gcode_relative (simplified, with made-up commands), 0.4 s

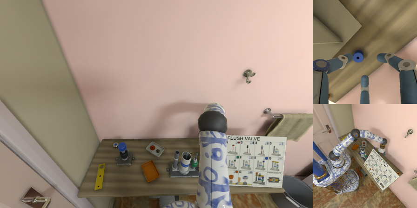R 579 -220 109, -1 0 -100, 98 22 -1, 57, tips 0 -37 147, 32 18 147, -31 18 147. Base. Camera 29 149 775, 83 -1 -55, -2 -100 0

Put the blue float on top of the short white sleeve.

G91 G1 X-4.5 Y-24.4 Z-42.6 A0.3 B0.2 C-0.7 S57.0
